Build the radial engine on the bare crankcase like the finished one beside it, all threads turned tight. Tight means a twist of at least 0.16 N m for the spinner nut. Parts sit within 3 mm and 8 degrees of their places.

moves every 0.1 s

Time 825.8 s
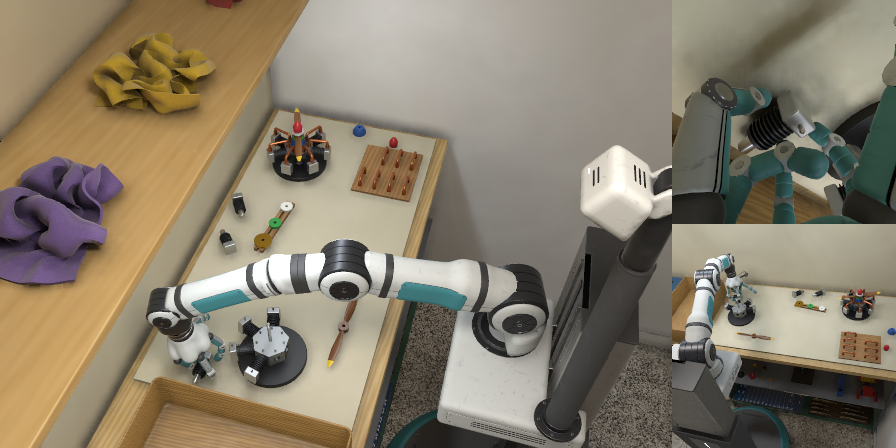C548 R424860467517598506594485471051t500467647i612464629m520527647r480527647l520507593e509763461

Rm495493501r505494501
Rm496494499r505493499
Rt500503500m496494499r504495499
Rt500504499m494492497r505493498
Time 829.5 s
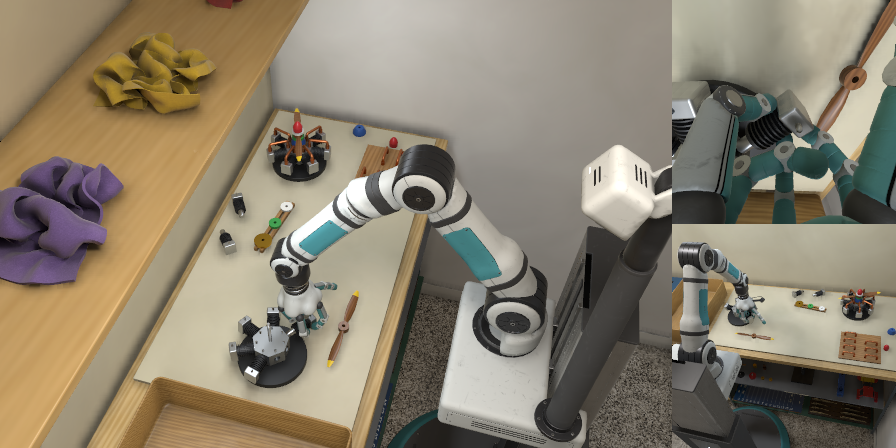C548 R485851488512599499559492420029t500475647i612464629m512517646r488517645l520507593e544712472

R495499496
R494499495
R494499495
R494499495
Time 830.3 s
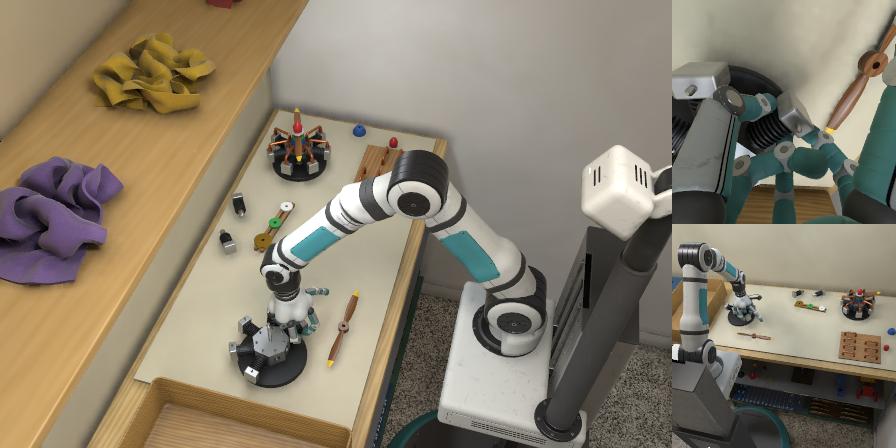C548 R481851485512599499559492420029t500475647i612464629m512517646r488517645l520507593e541714470

R500499500
hold
hold
Rt500498500m503505500r497504500
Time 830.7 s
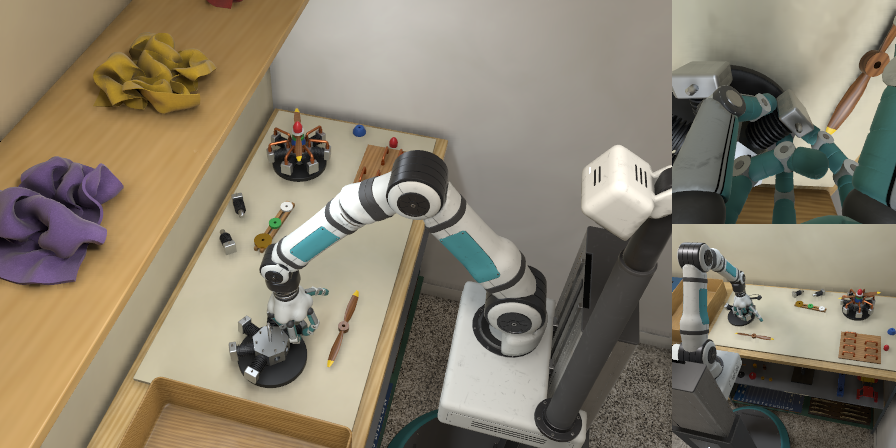C548 R480851485512599499559492420029t500475647i612464629m512517646r488517645l520507593e541714470

Rt500486499m504506499r496506499
Rt500489497m504506499r496506499
Rt500488498m505506499r496506499
Rt500499500m505506501r495506501
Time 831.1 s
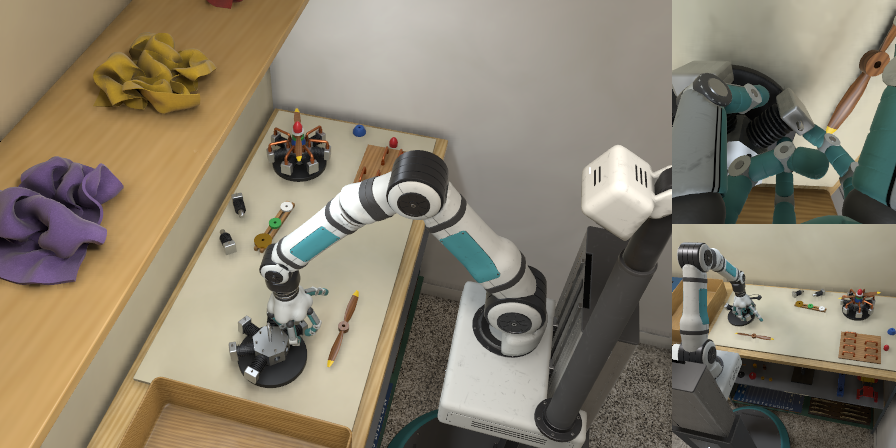C548 R480851485512599499559492420046t500463645i612464629m516523645r484523644l520507593e541714470

Rt500503502m504504502r496504502
Rt500506501m502501502r498502502
hold
Rt500502500r500499501
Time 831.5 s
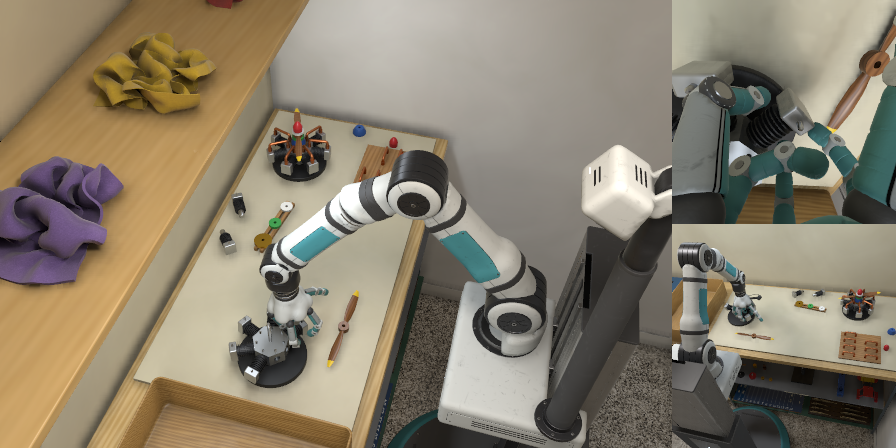C548 R480851485512599499559492420050t500467646i612464629m520527647r481527646l520507593e541714470

hold
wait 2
R501493501
R501484501
R501472501500501500500
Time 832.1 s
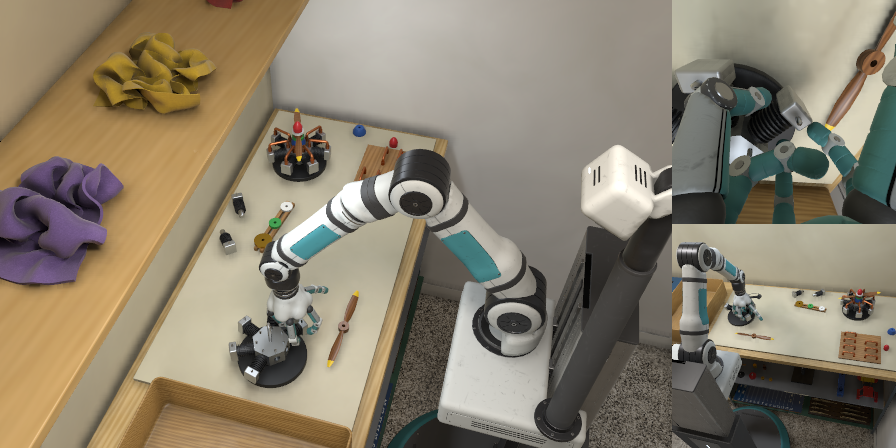C548 R480848485512599499559492420050t500467647i612464629m519526647r481526647l520507593e543713470

R499465504500502500500
R493470514502508501500
R485480525503516502500
R477491537504524503500
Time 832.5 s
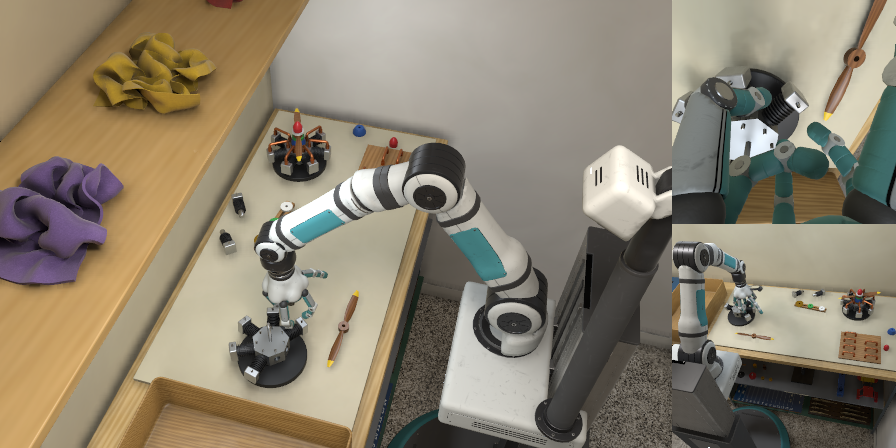C548 R478836488510599500552495415050t500467647i612464629m519526647r481526647l520507593e547710470

R470497547505530504500
R468499553505534505500
R468499554504535506500
R467499554504535507500
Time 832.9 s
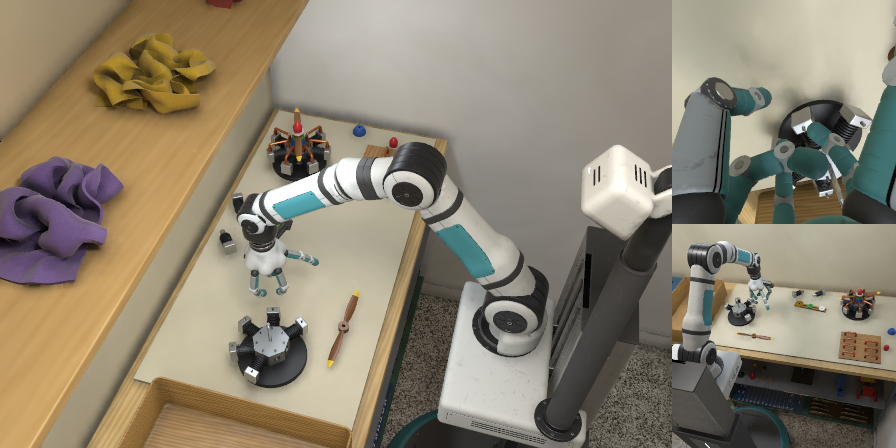C548 R462835512504600503501503400049t500467647i612464629m519526647r481526647l520507593e540717479

R467499553504535507500
R467499553503535507500
R466500553503535508500
R466504553502535508500
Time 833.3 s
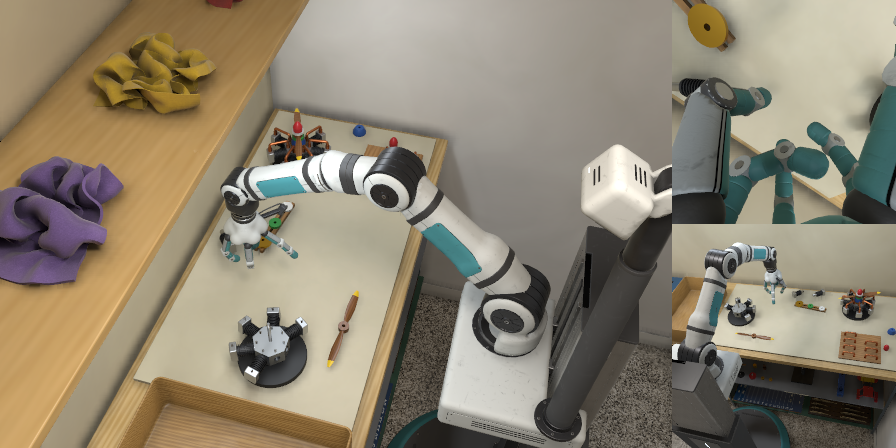C548 R447835535497600507450505413049t500467647i612464629m519526647r481526647l520507593e532730489

R467508552502534508500
R471518547501531508500
R474527541500527507500
R480527531500521506500
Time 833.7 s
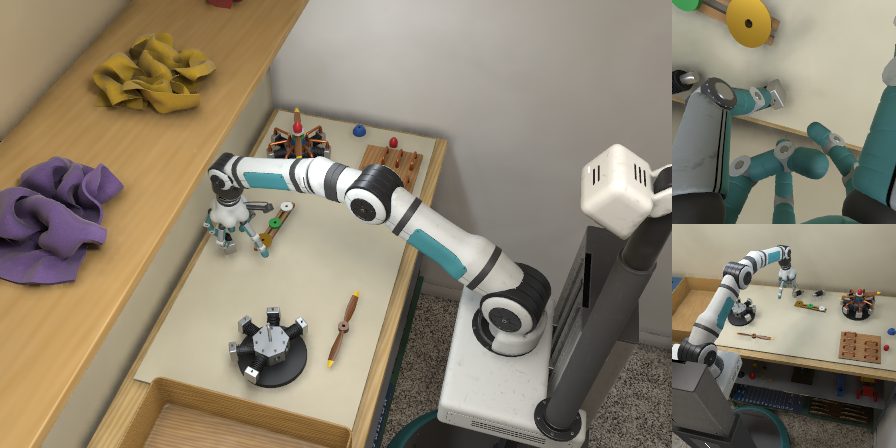C548 R433843556491599510416498446049t500467647i612464629m519526647r481526647l520507593e524753500

R487521521501514504500
R493511511501507503500
hold
hold
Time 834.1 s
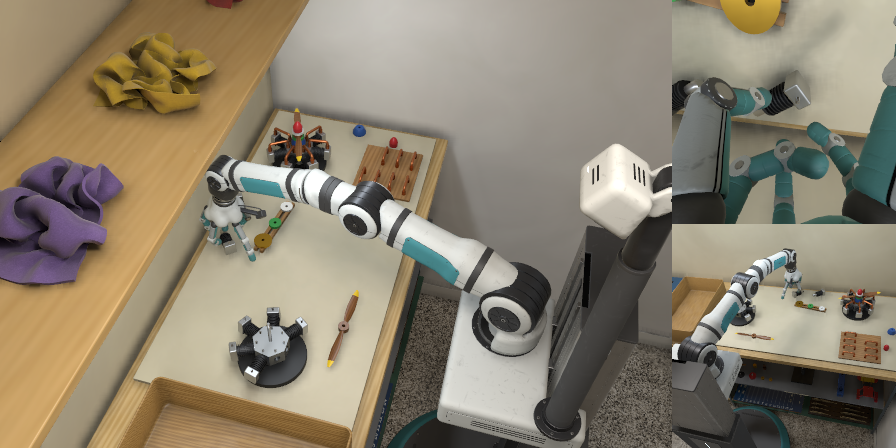C548 R429849562489599512409495458049t500467647i612464629m519526647r481526647l520507593e521765503

hold
hold
hold
hold
R501499498
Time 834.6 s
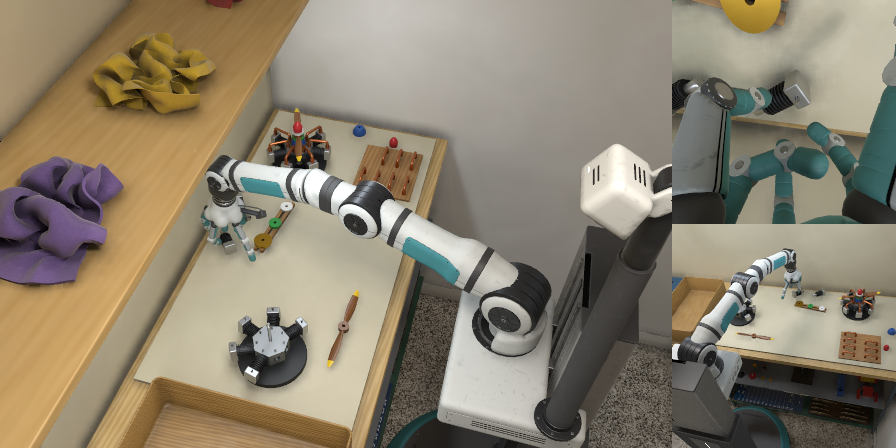C548 R429849562489599512410495457049t500467647i612464629m519526647r481526647l520507593e521765502

hold
hold
hold
R502508500
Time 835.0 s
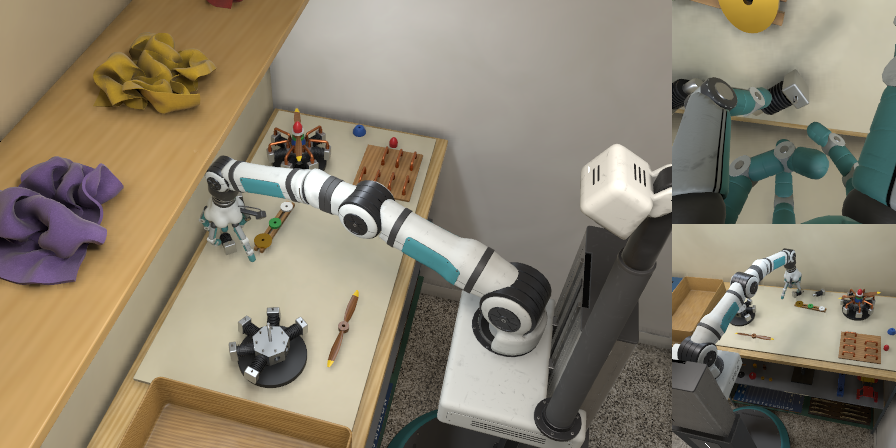C548 R429849561489599512410495457049t500467647i612464629m519526647r481526647l520507593e521764502

R502517500499501500500
R502519500
R502516500
R502513500
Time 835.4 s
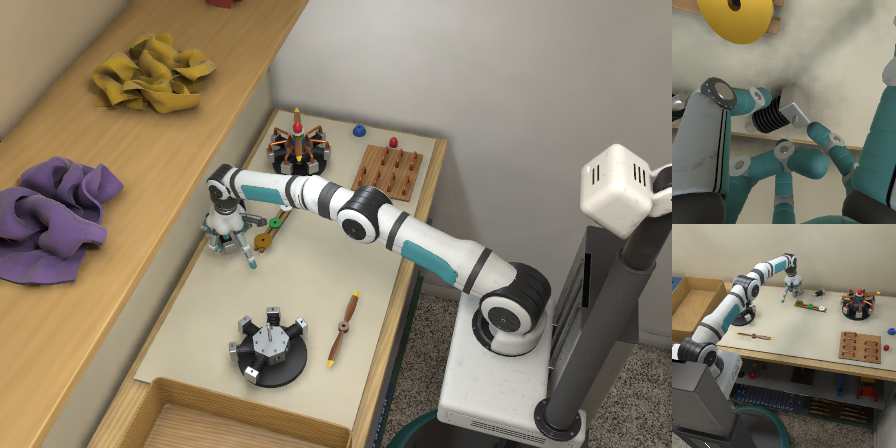C548 R429856561489599511409495458049t500467647i612464629m519526647r481526647l520507593e521769503

R502511499
R501506499
R501503500
hold
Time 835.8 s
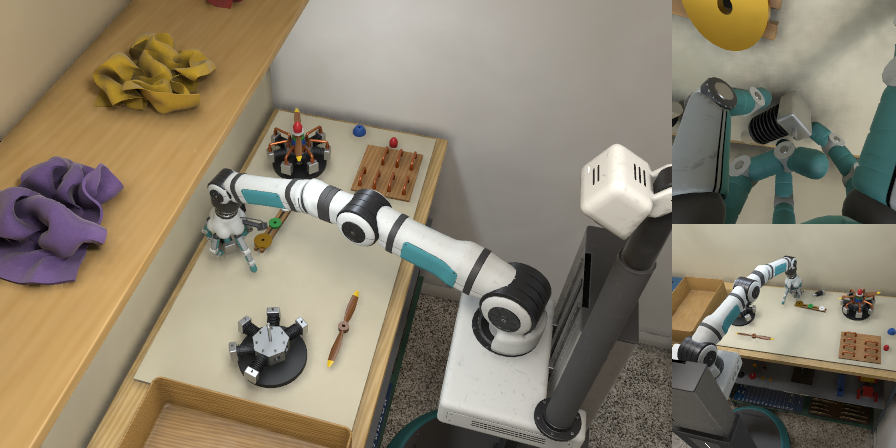C548 R429860562489599512409495458049t500467647i612464629m519526647r481526647l520507593e520771503

hold
hold
Rt500510500m495494500r505493500
R501499499
Rm495493500r506493500
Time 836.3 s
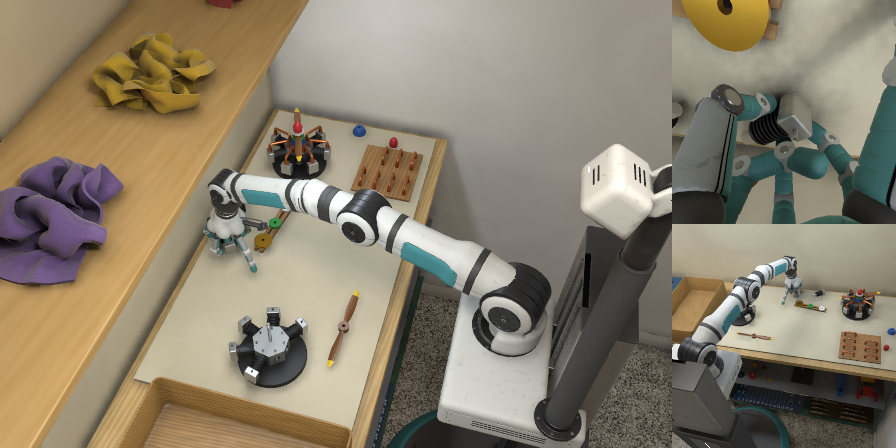C548 R429860562489599512409495458036t500475647i612464629m516522647r484521647l520507593e520772503

Rm497495500
Rt500504499m496495499r503496499
Rt500506499m495492498r504494498
Rt500508498m494491497r504492497
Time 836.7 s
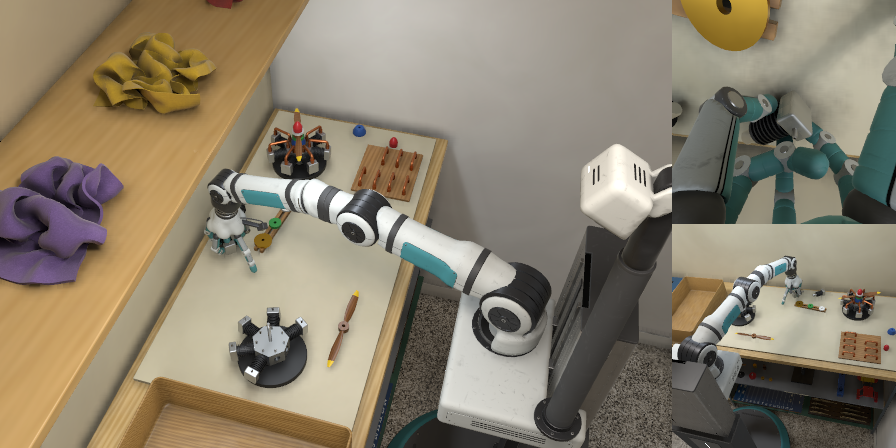C548 R429860561489599512409495458032t500476648i612464629m513520648r487520647l520507593e520772503

Rt500510497m494490496r504491496
Rt500511496m495489495r504491495
Rt500512494m496489494r503490495
hold
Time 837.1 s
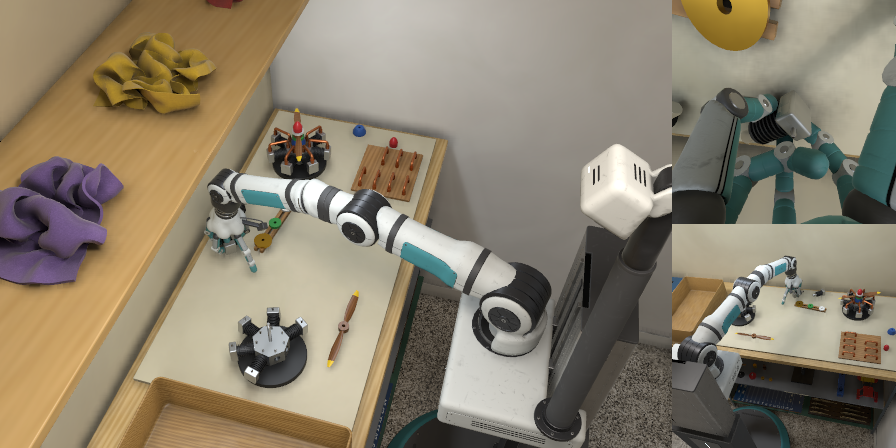C548 R429860561489599512409495458030t500476648i612464629m512519647r488518647l520507593e520772503

hold
R502492500
R502482499
R504467496500499500500
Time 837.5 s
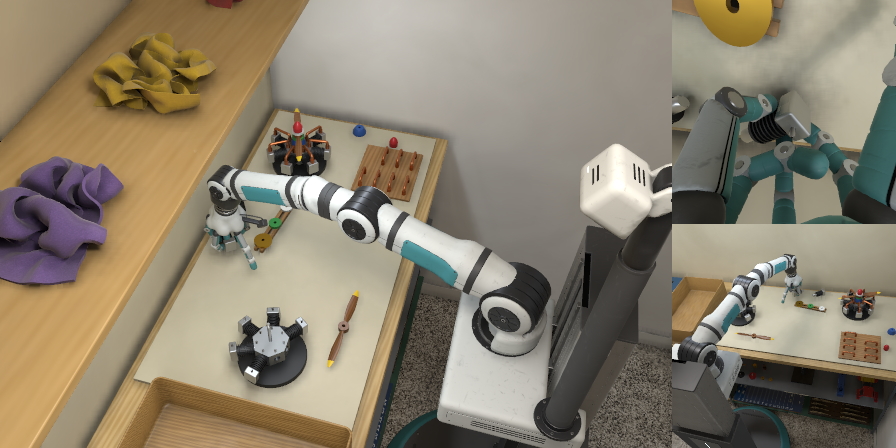C548 R429856561489599511409495458029t500476648i612464629m512518647r487518646l520507593e521769503

R507457490500498500500
R512454481500495500500
R518458473500493500500
R522464467500491499500
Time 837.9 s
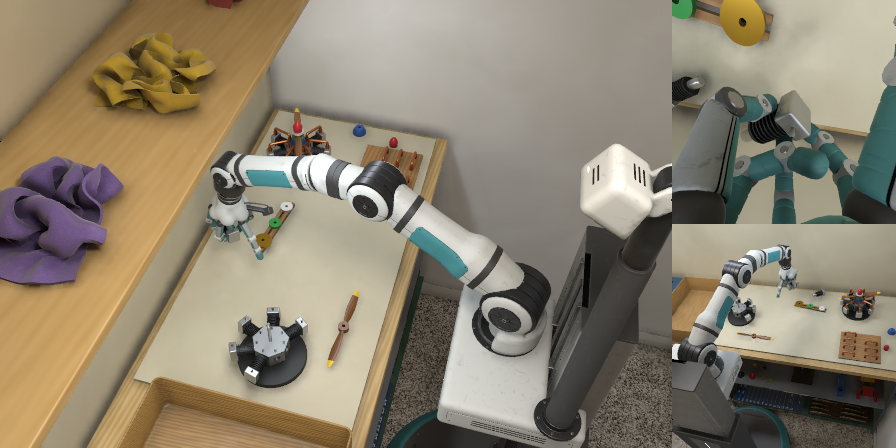C548 R435838552488599511413495451029t500476648i612464629m512518647r487518646l520507593e526746498

R526472461500490499500
R529480456500489499500
R532488451500487499500
R535495447499486499500
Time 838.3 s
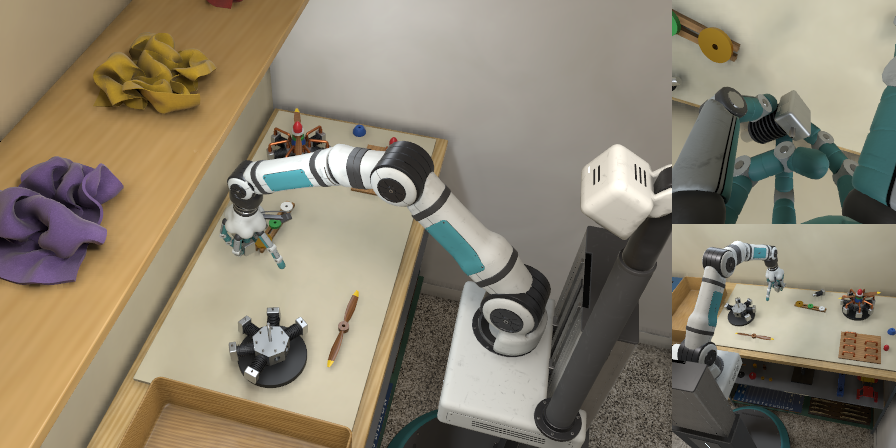C548 R448831533487599509423496436029t500476648i612464629m512518647r487518646l520507593e536724488

R536499445499485499500
R536499446500485499500
R536499446500486499500
R537499446500486500500
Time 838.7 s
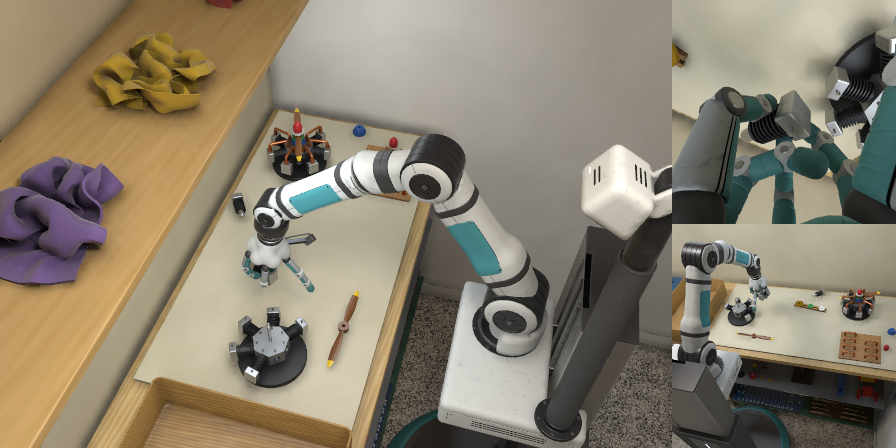C548 R461830512486599507437496422029t500476648i612464629m512518647r487518646l520507593e548710476

R536499447500485500500
R536499447500485499500
R536500446500486499500
R535502447500486500500
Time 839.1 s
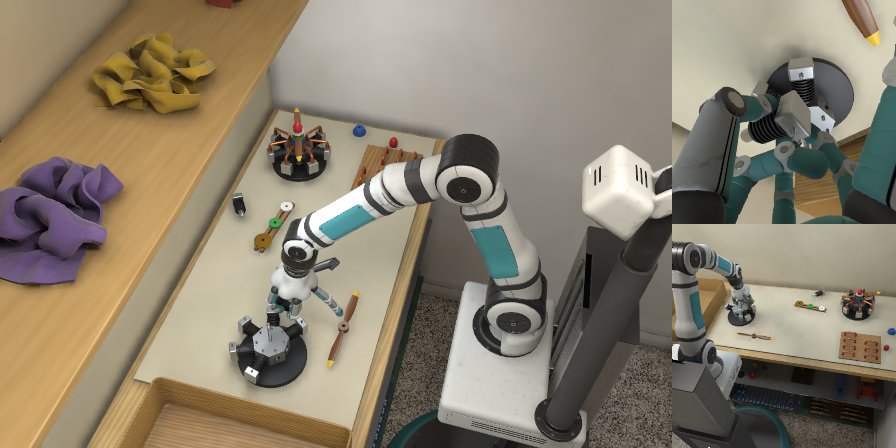C548 R479831485484599505458497409029t500476648i612464629m512518647r487518646l520507593e561702466

R533511450500486500500
R530522456499488500500
R522534468499491500500
R514540481500495500500
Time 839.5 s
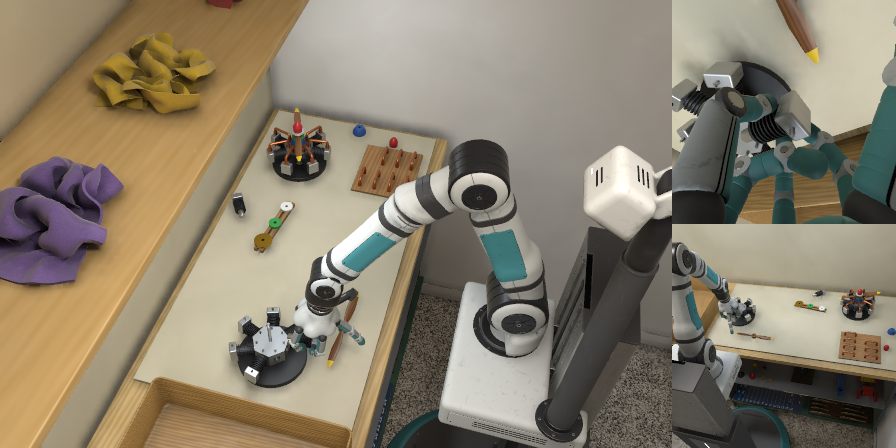C548 R490842468483599502473498404029t500476648i612464629m512518647r487518646l520507593e564700461

R507533492500498499500
R503520498
R501508501
hold
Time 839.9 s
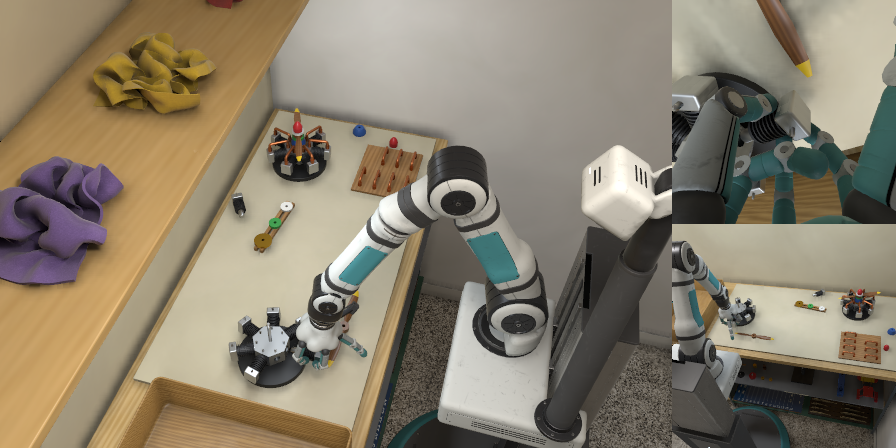C548 R491851467484599502474498403029t500476648i612464629m512518647r487518646l520507593e556703461

hold
hold
R501499500
hold
R501499501500499501500
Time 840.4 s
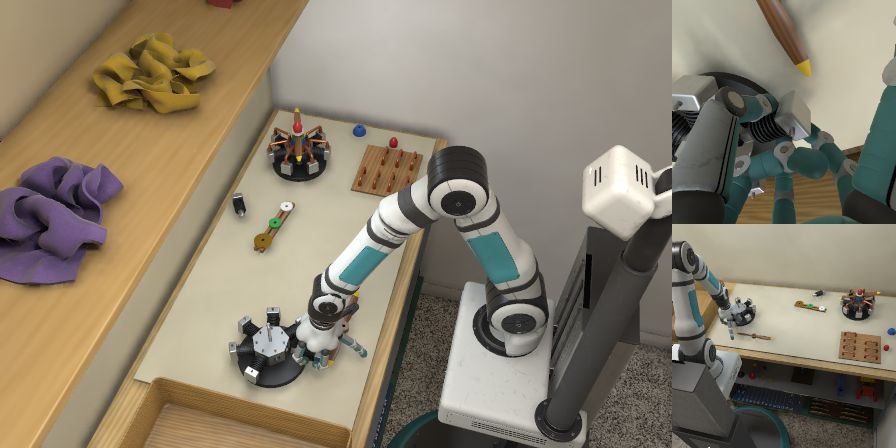C548 R491851467484599502474498403029t500476648i612464629m512518647r487518646l520507593e556703461

R499499501502499501500
R497499502503499501500
R495499502
R494499502
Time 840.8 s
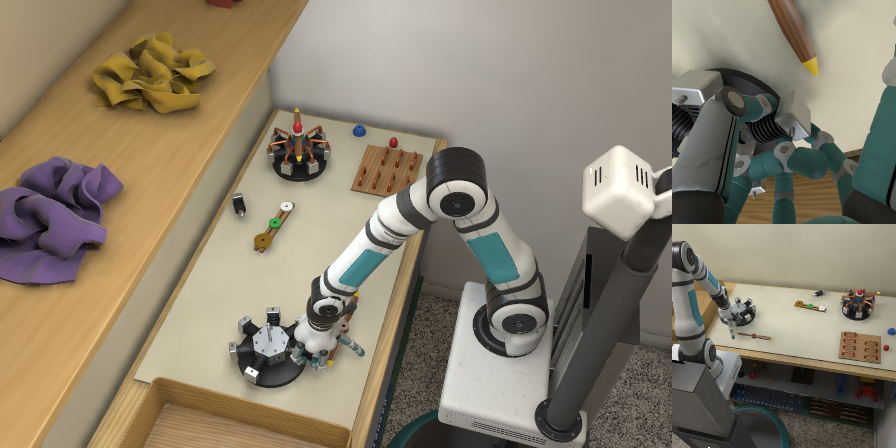C548 R489851467483598504475500403029t500476648i612464629m512518647r487518646l520507593e555704461

R494499503
R493499503
R492498503
R493498503
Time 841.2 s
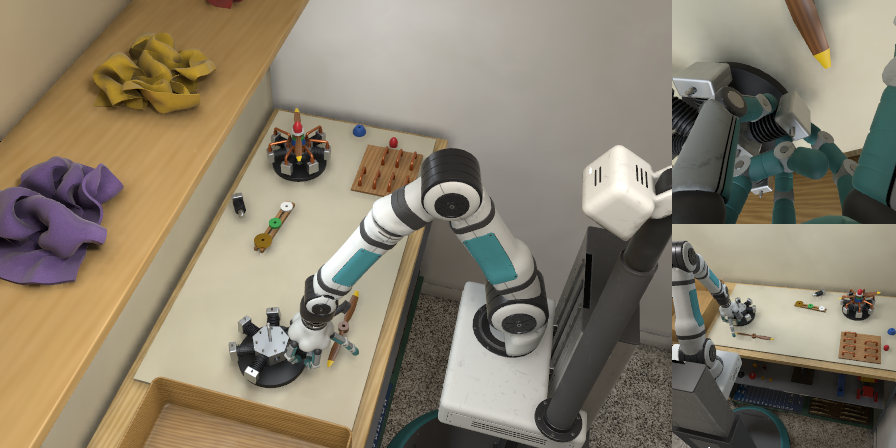C548 R485851468483598504475500403029t500475648i612464629m512518647r487517646l520507593e553705461

R494499502
R497499502
R499499501
R500499501
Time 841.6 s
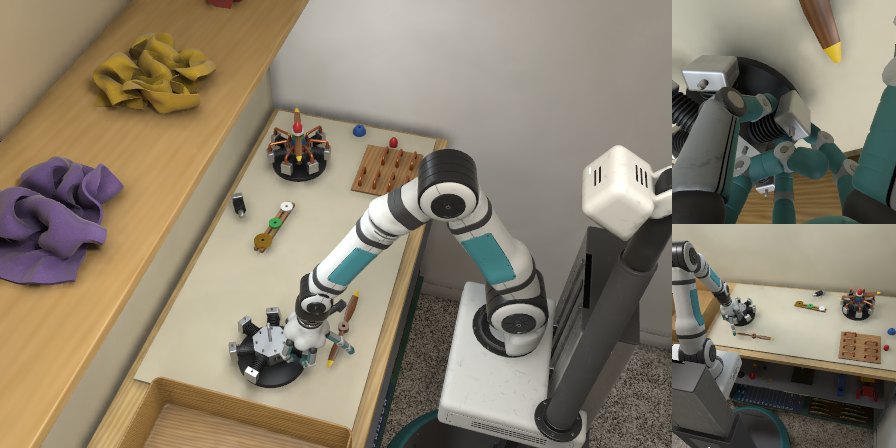C548 R483851469483598504475500403029t500475648i612464629m512518647r487517646l520507593e552706461

hold
hold
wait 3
R500499502
hold
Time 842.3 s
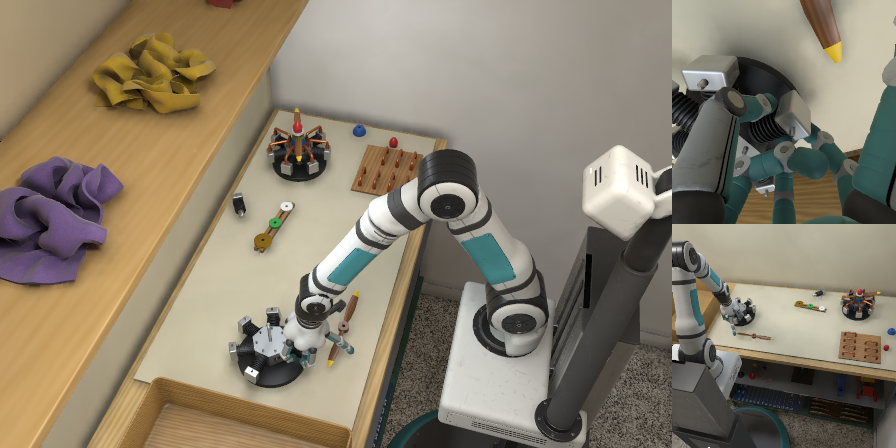C548 R483851469483598505475500403029t500475648i612464629m512518647r487517646l520507593e552706461

hold
hold
Rt500494500m505506500r496505500
Rt500489497m504506499r496506499
Rt500491497m504506499
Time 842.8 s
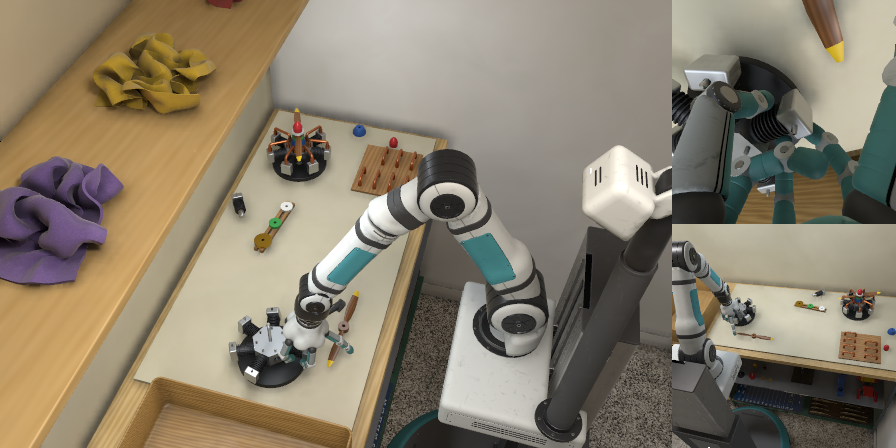C548 R483851469483598504475500403037t500471647i612464629m515521646r486520646l520507593e552706461

Rt500488498m505507499r495506499
Rt500496501m505506501r495507501
Rt500500501r496505501
Rt500503501m502502501
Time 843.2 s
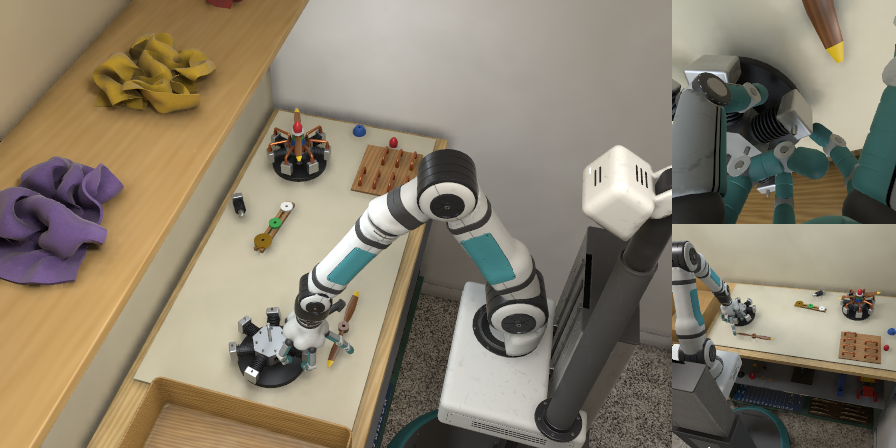C548 R483851469483598504475500403054t500463646i612464629m520528646r480528646l520507593e552706461

Rr499501501
Rt500501501
hold
Rt500501500
hold
R502498501
R501494501
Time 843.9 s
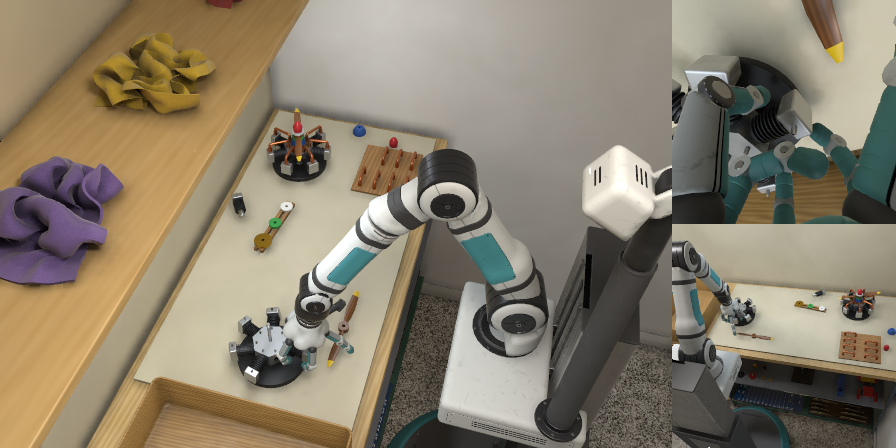C548 R483850469483598504475500403054t500466646i612464629m520528646r480528647l520507593e552706461

R501488501
R501478501
R501470501
R501466501
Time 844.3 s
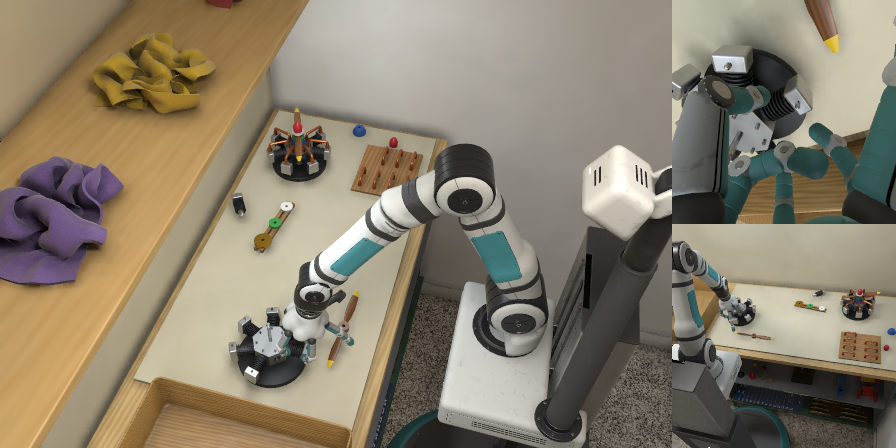C548 R483840469483598505475500403054t500466646i612464629m520528646r480528647l520507593e559702461

R501467501
R501474501
R501484500
R500493500
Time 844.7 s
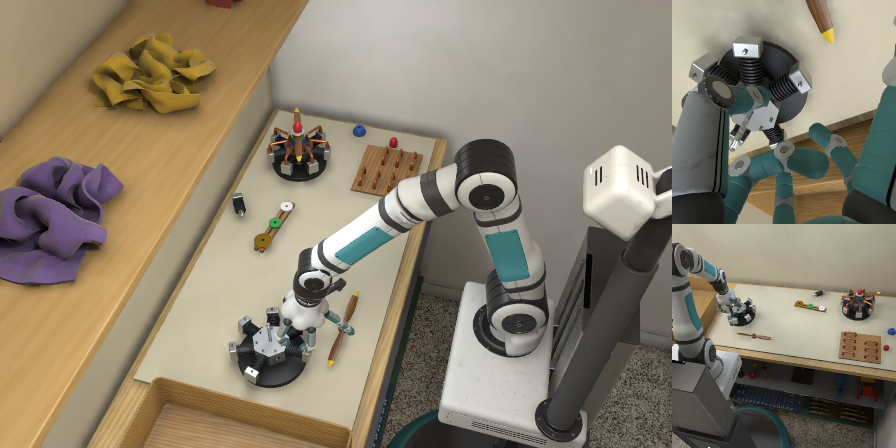C548 R483831469483598505475500403054t500466646i612464629m520528646r480528647l520507593e567699460

hold
R501499501
hold
hold
hold
